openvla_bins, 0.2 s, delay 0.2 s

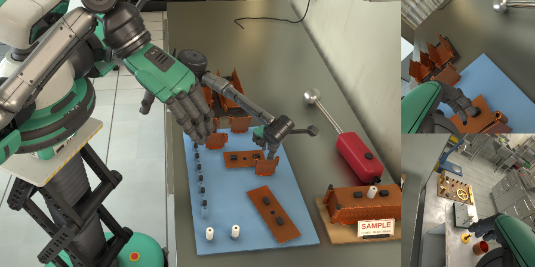R -42 -25 634, -1 73 68, 90 30 -30, 96, tips 15 -12 123, 21 106 124, 4 106 125, -13 107 122, -28 104 102. L 219 60 1230, -2 73 68, 5 68 -73, 31, tips 15 -24 124, 24 -70 126, 6 -70 125, -10 -41 66, -21 -39 59. Base. Camera 990, 1 -73 -68

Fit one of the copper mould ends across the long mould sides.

128 128 128 128 128 128 255 128 128 128 128 128 128 128 128 128 128 128 128 128 128 128 128 128 128 128 128 128 82 128 128 128 128 128 128 128 128 128 128 128 128 128 128 128 128 128 128
